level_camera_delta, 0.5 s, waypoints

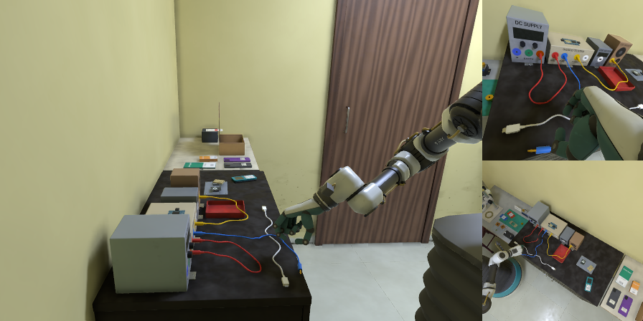R 141 478 780, -20 93 -30, -87 -3 50, 12, tips 17 28 106, 18 66 108, 6 43 74, -10 40 66, -22 39 59. Base. Camera 538, 0 30 96, 100 -1 0

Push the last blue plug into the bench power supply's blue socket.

R532530493499481497501t500500500i500500500m500500499r500500500l500500500 B500500500
